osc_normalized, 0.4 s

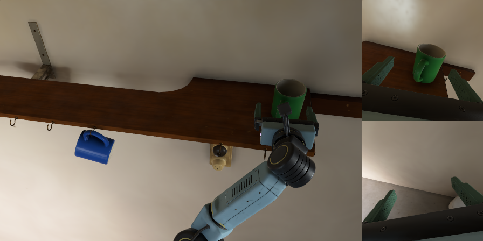R 444 -250 1263, 69 30 -66, 41 -91 1, 110. L 551 183 1826, 98 4 -18, 5 -100 0, 110. Camera -138 274 2421, 71 17 -69, 21 -98 -4

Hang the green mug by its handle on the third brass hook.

[0.000, 0.000, 0.000, 0.000, 0.000, 0.000, -1.00, 0.065, -0.095, 0.011, 0.039, -0.022, 0.051, -1.00]
